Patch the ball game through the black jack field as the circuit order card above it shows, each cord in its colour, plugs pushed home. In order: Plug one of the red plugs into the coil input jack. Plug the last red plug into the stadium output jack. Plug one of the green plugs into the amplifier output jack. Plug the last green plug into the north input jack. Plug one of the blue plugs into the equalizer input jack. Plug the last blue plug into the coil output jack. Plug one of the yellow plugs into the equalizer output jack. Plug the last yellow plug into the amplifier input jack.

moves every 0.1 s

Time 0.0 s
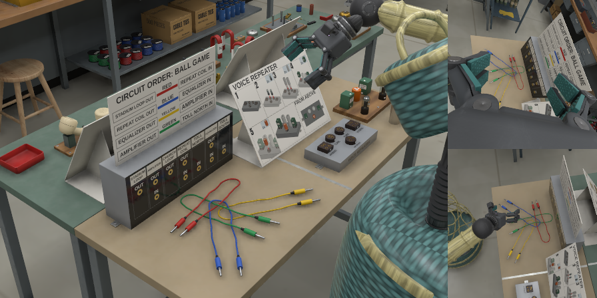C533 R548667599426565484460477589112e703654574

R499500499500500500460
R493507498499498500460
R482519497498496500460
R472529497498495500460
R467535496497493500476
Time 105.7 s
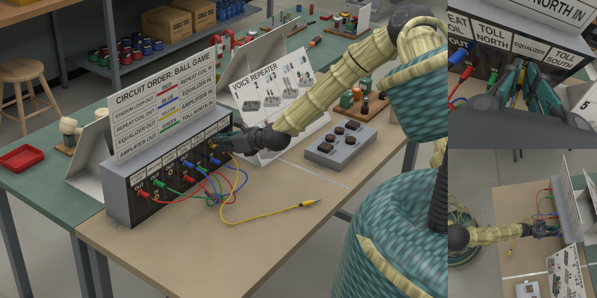C533 R497751643430545556562500578014e615635592

R486499511
hold
R493499505
hold
hold
R497499502
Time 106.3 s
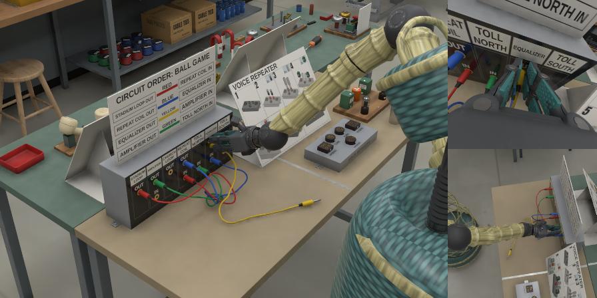C533 R496752644430545556562500578014e613635593

R500499499
R501499499
hold
hold
R500499498500500500536
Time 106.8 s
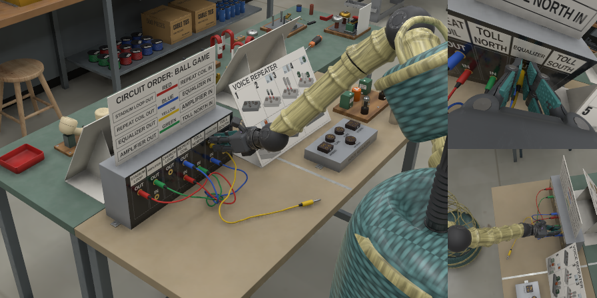C533 R496752644430543556562500578014e615636593

hold
hold
hold
hold
hold
hold
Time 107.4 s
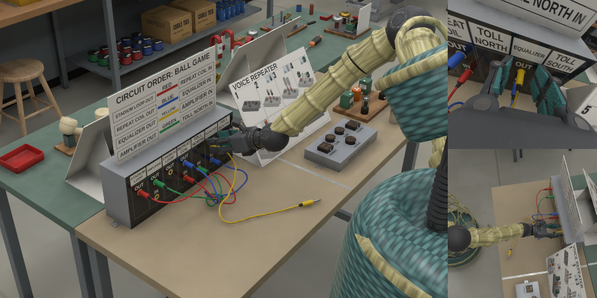C533 R496751644430543556562500578050e615636593

hold
R499500500
hold
hold
hold
R509486493
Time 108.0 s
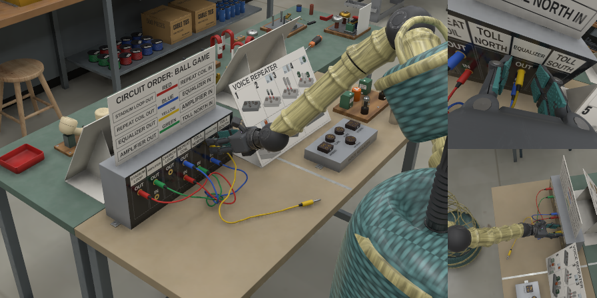C533 R496751643430544556562500578050e615636593

R518473486500501500500e517474489
R524471481500507500500e508464483
R525480481500513499500e494465481
R522492484499517499500e482471482
R521500488499519499500e475477484
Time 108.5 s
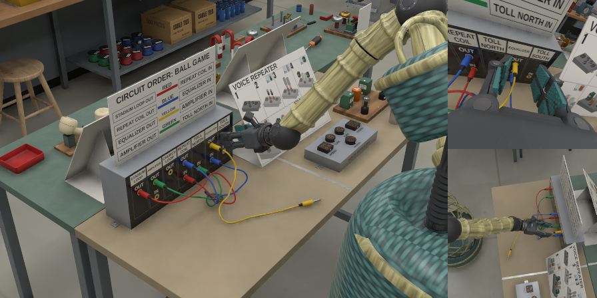C533 R509741634442544568576501565050e616621585

R521501489499520499500e470481484
R521501488499520498500
R520500487499520498500
R519500488498520499500
R520501488498521499500
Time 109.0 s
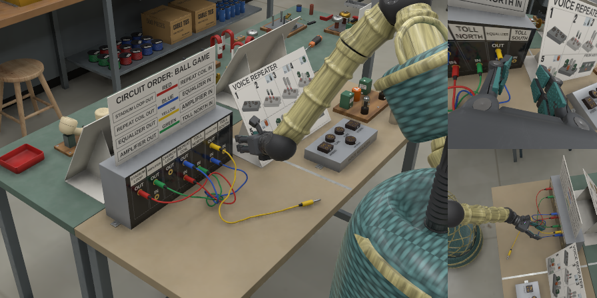C533 R520741628470547583594501533050e604613578

R521501488499521499500
R521501487499520499500e479494491
R520500486498520500500e481495491
R520500486498521500500
R521501487498521499500
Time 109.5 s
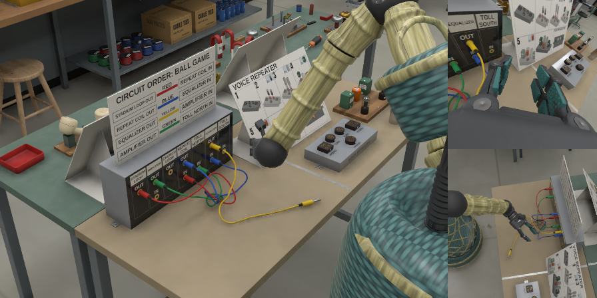C533 R532742621502550587600501497050e595610574

R521501488498520499500
R520500487499520500500
R520500486499520500500
R520501487498520500500
R520501487498520501500
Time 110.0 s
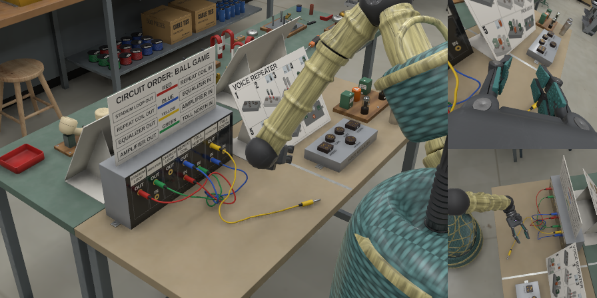C533 R543742615532553579592500462050e592611574

R520502487499520501500
R519503488499520500500
R518504488498520500500
R517506488498520501500
R516507489499520501500
